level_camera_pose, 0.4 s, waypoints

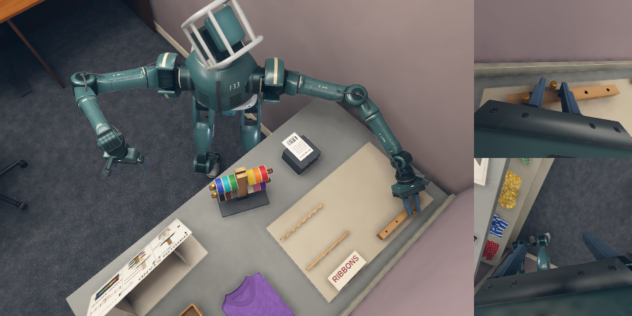R -423 1112 471, 0 100 0, -100 0 7, 110. L 675 1223 323, 30 53 -80, -93 -2 -36, 29. Base. Camera 1274, -1 91 41, 100 1 0
R394778368500600500400500507110 L669806331530553420407498464029 B500500500

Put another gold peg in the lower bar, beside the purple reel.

L669806331530553420407498464009
